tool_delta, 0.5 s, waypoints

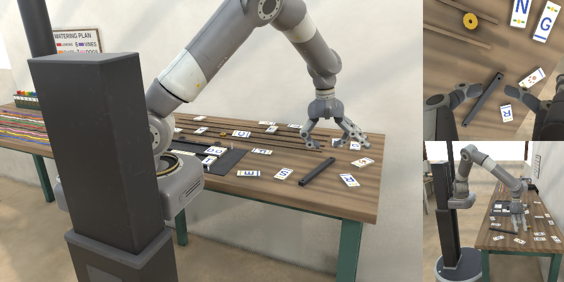R 364 465 1014, 9 100 -2, 97 -9 -23, 40, tips 0 -33 158, 30 124 157, 0 31 161, -30 122 159. Base. Camera 1382, -2 38 92, 100 6 0

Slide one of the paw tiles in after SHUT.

R494609532502492593501t500500500i500500500m500500500r500503497 B501500500
